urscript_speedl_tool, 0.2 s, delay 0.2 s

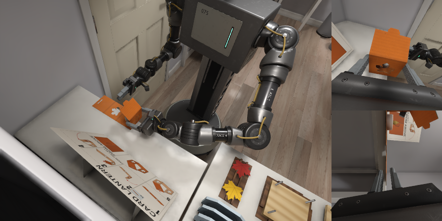R -187 789 646, -53 0 -85, 20 -97 -12, 20. L -84 731 484, -79 34 51, 54 0 84, 89. Base. Camera 1592, 6 81 58, 100 -7 0

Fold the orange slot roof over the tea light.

speedl(in_tool([-0.040, -0.004, 0.074, -0.02, 0.00, 0.33]), a=5) # right
rq_move(209) # right
speedl(in_tool([0.000, 0.000, 0.000, 0.00, 0.00, 0.00]), a=5) # left
rq_move(54) # left
set_base([0.000, 0.000, 0.00])
